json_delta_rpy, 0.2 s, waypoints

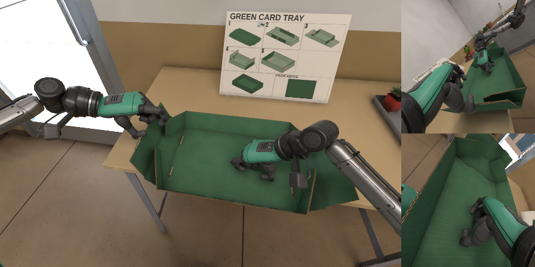R 435 -68 798, -1 -5 -100, 27 96 -5, 26, tips 16 18 107, 17 74 105, 6 43 74, -10 40 66, -22 39 60. L 441 193 934, 12 -50 -86, -27 82 -51, 26, tips 16 -19 107, 16 -75 108, 6 -44 75, -10 -40 66, -21 -39 59. Base. Head 10 40. Camera 140 15 1281, 66 14 -74, 18 -98 -2

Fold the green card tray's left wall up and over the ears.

{"right": {"position": {"x": -1.7, "y": -2.2, "z": -16.2}, "rotation": {"roll": -2.1, "pitch": 1.1, "yaw": 0.0}, "grip": 0.34, "thumb": {"thumb_x": -0.1, "thumb_y": -0.1, "thumb_z": 0.0}, "index": {"index_x": -2.1, "index_y": 14.1, "index_z": 7.1}, "middle": {"middle_x": -0.8, "middle_y": 0.0, "middle_z": 0.1}, "ring": {"ring_x": -0.8, "ring_y": 0.0, "ring_z": 0.1}, "little": {"little_x": 0.1, "little_y": 0.1, "little_z": 0.0}}, "left": {"position": {"x": 5.6, "y": 15.5, "z": -11.9}, "rotation": {"roll": -8.6, "pitch": 0.7, "yaw": 9.5}, "thumb": {"thumb_x": -0.1, "thumb_y": -0.3, "thumb_z": 0.0}, "index": {"index_x": -0.1, "index_y": -0.1, "index_z": 0.0}, "middle": {"middle_x": 0.0, "middle_y": 0.0, "middle_z": 0.1}, "ring": {"ring_x": 0.0, "ring_y": 0.0, "ring_z": 0.2}, "little": {"little_x": -0.5, "little_y": 0.0, "little_z": -0.4}}, "base": {"forward": 0.2, "left": 0.1, "turn_left": 0.0}, "head": {"pan": -0.1, "tilt": -0.1}}
